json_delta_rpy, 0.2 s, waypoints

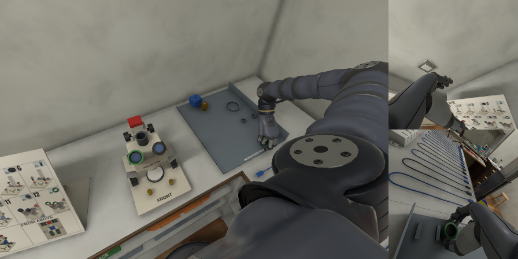R 248 -569 23, 0 0 -100, -83 55 0, 32, tips 15 22 125, 24 70 126, 6 69 126, -10 40 66, -21 39 59. L 550 200 443, 0 0 -100, -100 0 0, 96, tips 15 12 123, 21 -106 124, 4 -106 125, -13 -107 122, -28 -104 102. Base. Head -40 50. Camera 109 -49 644, 49 -41 -77, -64 -76 0

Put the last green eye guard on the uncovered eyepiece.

{"right": {"position": {"x": 0.2, "y": -0.1, "z": -0.1}, "grip": 0.17, "thumb": {"thumb_x": 1.0, "thumb_y": 8.0, "thumb_z": -2.0}, "index": {"index_x": -1.0, "index_y": -5.0, "index_z": -2.0}, "middle": {"middle_x": 0.0, "middle_y": -3.0, "middle_z": -2.0}, "ring": {"ring_x": 0.0, "ring_y": 0.0, "ring_z": -1.0}, "little": {"little_x": 0.2, "little_y": 0.0, "little_z": -0.1}}, "left": {"position": {"x": 0.1, "y": -0.1, "z": -0.1}}, "head": {"pan": 0.1, "tilt": -0.2}}
